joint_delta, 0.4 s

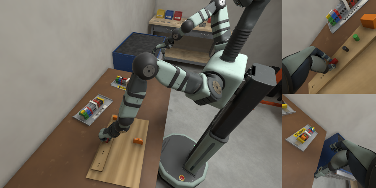R joints 150 19 54 123 55 -4 8, 460 -86 278, 0 0 -100, 100 0 0, 81, tips 13 -10 103, 18 89 104, 3 89 105, -11 90 102. L joints 128 34 -38 108 -24 22 -20, 404 514 38, -1 1 -100, -90 -44 1, 1, tips 12 -30 104, 13 -49 106, 6 -37 58, -8 -34 52. Torso joints 780. Base. Camera 72 726 718, 40 -62 -68, -82 -58 5

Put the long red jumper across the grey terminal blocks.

R499500499499499500498500 L539442508489525439539499t502487495i502512495m500500496r500500497 B500500500
